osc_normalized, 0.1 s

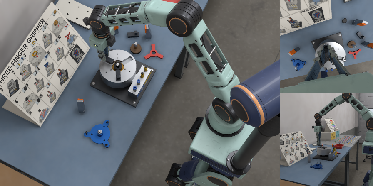R 579 -49 154, 0 1 -100, -1 -100 -1, 13. Base. Camera 49 682 1849, 17 -35 -92, -89 -47 1

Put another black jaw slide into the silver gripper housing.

[-0.004, -0.003, -0.010, 0.000, 0.000, 0.000, 1.00, 0.000, 0.000, 0.000]
